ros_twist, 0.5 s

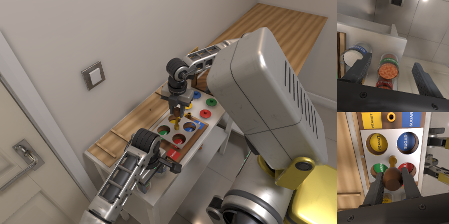R 424 -132 151, 0 0 -100, -98 -19 0, 31. L 338 135 114, 0 0 -100, -1 100 0, 76. Base. Camera 92 358 777, 42 -55 -72, -80 -59 -2

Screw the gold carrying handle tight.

right_twist: {linear: {x: 0.000, y: 0.000, z: 0.002}, angular: {x: 0.00, y: 0.00, z: -0.02}}
right_gripper: {position: 0.046}
left_twist: {linear: {x: 0.000, y: 0.000, z: 0.000}, angular: {x: 0.00, y: 0.00, z: 0.00}}
left_gripper: {position: 0.076}
cmd_vel: {linear: {x: 0.000, y: 0.000}, angular: {z: 0.000}}
